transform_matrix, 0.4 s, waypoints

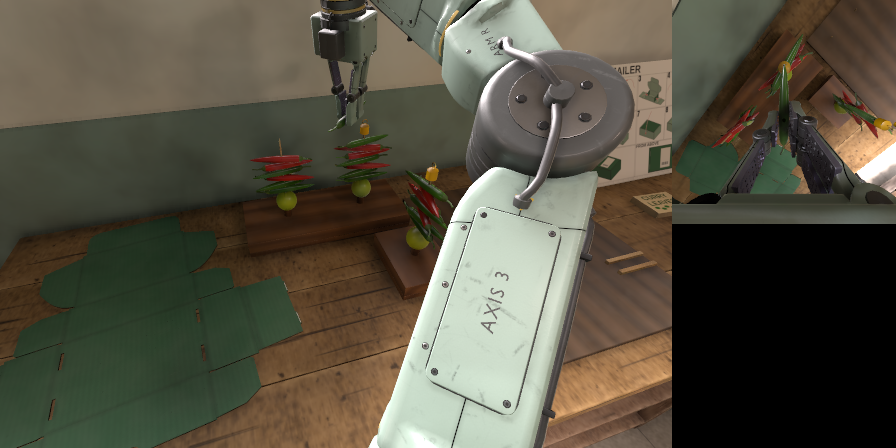R 804 74 1136, 12 -5 -99, -40 -92 0, 12. Base. Camera 240 12 1357, 75 11 -65, 15 -99 0
matrix: 0.909 -0.401 0.118 0.804 -0.397 -0.916 -0.054 0.074 0.129 0.002 -0.992 1.136; gripper: 0.012
base: 0.000 0.000 0.000

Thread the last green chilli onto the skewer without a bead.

matrix: 0.665 -0.746 0.027 0.781 -0.746 -0.666 -0.020 0.176 0.033 -0.007 -0.999 1.117; gripper: 0.009
